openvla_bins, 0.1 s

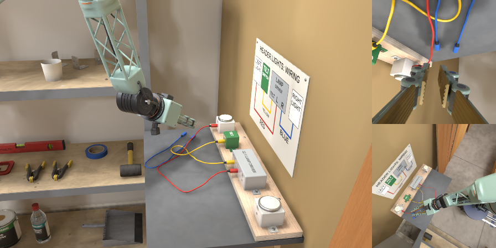R 9 -6 1325, 48 20 85, -81 -25 52, 20. Camera 689, 0 -89 -46

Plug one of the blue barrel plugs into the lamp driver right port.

128 132 133 127 125 126 29
